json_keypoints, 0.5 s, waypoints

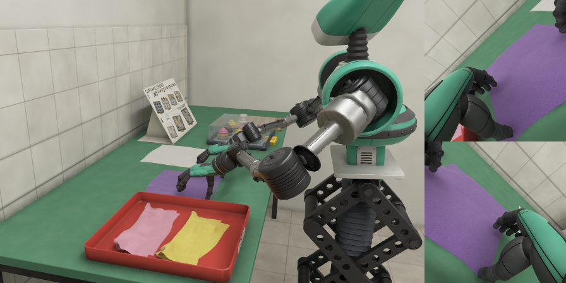R 503 -99 27, 26 1 -97, 96 12 26, 77, tips 15 0 124, 21 92 125, 4 92 125, -13 93 122, -27 91 109. L 510 95 27, 26 -2 -96, -96 12 -26, 78, tips 16 0 125, 21 -93 125, 4 -92 125, -13 -93 122, -28 -95 107. Base. Camera 182 1235 585, 22 -93 -30, -97 -24 2
{"right": {"points": [471.9, -100.1, 142.7, 456.3, -104.8, 14.3, 549.4, -93.6, 39.2], "thumb": [14.8, 0.3, 124.3], "index": [21.3, 92.1, 125.5], "middle": [4.0, 92.5, 125.3], "ring": [-12.8, 92.8, 121.9], "little": [-27.1, 90.8, 108.6]}, "left": {"points": [478.6, 97.7, 143.0, 463.3, 101.3, 14.4, 556.9, 89.6, 40.0], "thumb": [15.5, 0.3, 124.6], "index": [21.4, -92.6, 125.3], "middle": [3.9, -92.4, 125.0], "ring": [-12.6, -93.0, 121.9], "little": [-27.7, -94.5, 107.2]}, "base": [0.0, 0.0, 0.000]}

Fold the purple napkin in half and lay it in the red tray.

{"right": {"points": [505.0, -102.1, 155.0, 484.1, -106.6, 28.9, 570.4, -95.7, 45.3], "thumb": [15.4, 9.2, 124.5], "index": [21.3, 87.6, 125.5], "middle": [4.0, 89.3, 125.3], "ring": [-12.8, 89.3, 121.9]}, "left": {"points": [508.5, 96.4, 155.2, 486.8, 99.8, 28.9, 575.0, 89.7, 45.7], "thumb": [15.4, -6.0, 124.9], "index": [20.9, -88.0, 125.8], "middle": [3.9, -89.8, 125.0], "ring": [-12.6, -91.2, 121.4], "little": [-27.3, -92.0, 108.4]}}
